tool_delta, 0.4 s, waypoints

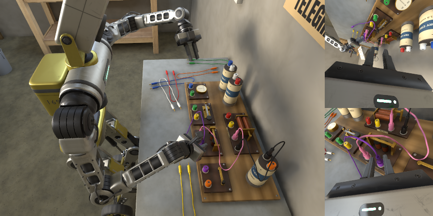R 155 767 468, 60 59 54, 67 0 -74, 24. L 141 586 835, 28 67 -69, 93 -1 37, 24. Base. Camera 845, -1 75 66, 100 2 0

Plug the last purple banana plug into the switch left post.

R508501481500501500500 L487490509504502504500 B500500500
